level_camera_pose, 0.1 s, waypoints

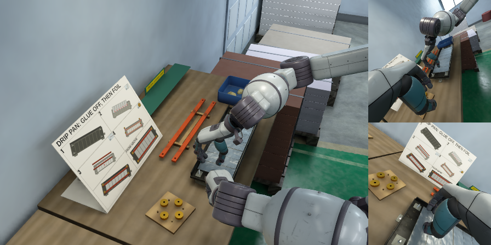R 92 881 863, 6 100 -2, -92 6 39, 36, tips 22 30 153, 30 87 155, 6 87 154. L 95 799 609, -3 99 17, 20 17 -97, 34, tips 21 -31 153, 30 -85 155, 6 -85 154. Base. Camera 962, 0 64 77, 100 0 0
R523720466506600498408506539036t500500500i500500500m500500500 L524700402497599517520517403034t500500500i500500500m500500500 B500500500

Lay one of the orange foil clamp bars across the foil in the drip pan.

R523718466505600498408506539037i500499500 L524700402497598517519517403034
